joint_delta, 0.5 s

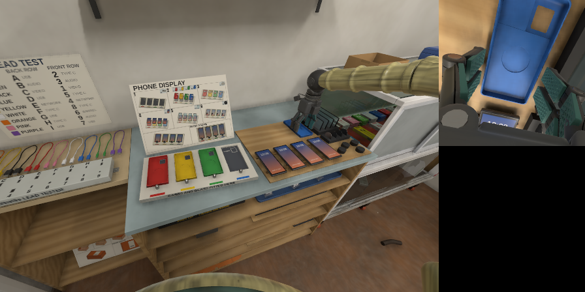R joints 121 40 39 76 -58 -70 0, 882 -413 891, 0 0 -100, 32 -95 0, 79. Torso joints 533. Base. Camera 135 0 1391, 76 0 -65, 1 -100 0

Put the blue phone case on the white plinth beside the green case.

R494499497500500509502500 B500500500
